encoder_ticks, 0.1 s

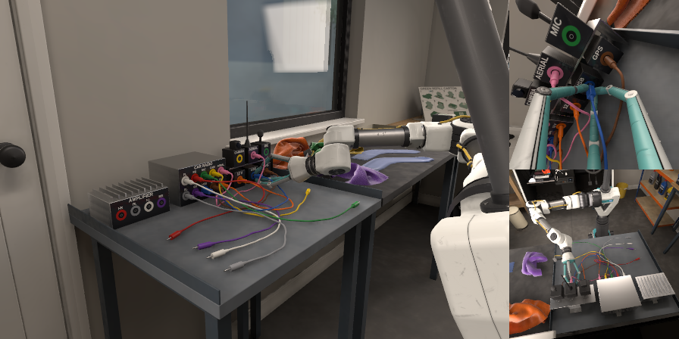R joints 141 72 -118 109 -139 32 63, 828 -335 20, 93 9 -35, -34 -3 -94, 6, tips 0 -19 198, 4 2 199, -5 3 199. Torso joints 98. Base. Camera 88 522 357, 64 -72 -26, -75 -66 0
3655,2870,700,3286,468,2417,2760,6,0,-19,198,4,2,199,-5,3,199,98,0,0,2048

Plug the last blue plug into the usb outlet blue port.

3651,2862,700,3275,471,2414,2761,13,0,-4,194,-15,-8,189,15,-8,189,98,0,0,2048
